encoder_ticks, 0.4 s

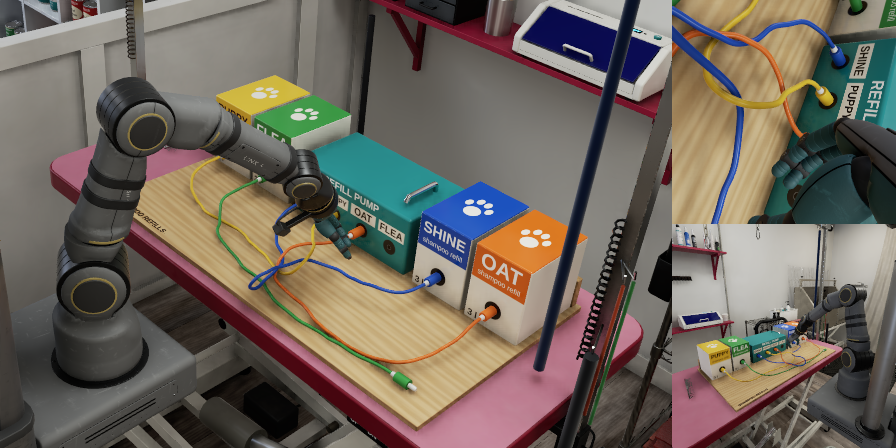R joints 33 9 18 118 25 20 -104, 497 -107 940, 29 -52 -80, 60 75 -28, 34, tips 13 16 105, 18 63 105, 3 63 105. Torso joints 512. Base. Camera -536 -992 1889, 63 55 -55, 69 -72 7
2419,2152,2250,3393,2330,2279,869,34,13,16,105,18,63,105,3,63,105,512,0,0,2048

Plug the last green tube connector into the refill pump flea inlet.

2526,2109,2218,3452,2488,2229,800,34,13,16,105,18,63,105,3,63,105,512,0,0,2048
